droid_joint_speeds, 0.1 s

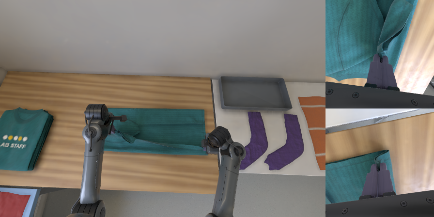R joints -9 -12 19 102 -61 -102 -49, 316 -233 65, -12 0 -99, -99 0 12, 5. L joints -4 0 4 107 -1 -109 86, 381 271 135, -12 1 -99, -99 3 12, 3. Torso joints 591. Base. Head 2 69. Camera 216 2 899, 36 1 -93, 3 -100 0

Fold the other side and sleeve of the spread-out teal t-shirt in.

[0.18, 0.03, 0.01, -0.26, 0.08, -0.11, -0.04, 1.00, 0.31, 0.04, -0.06, -0.53, 0.09, 0.04, 0.16, 0.97, 0.000, 0.000, 0.000, 0.00, 0.00, 0.00]
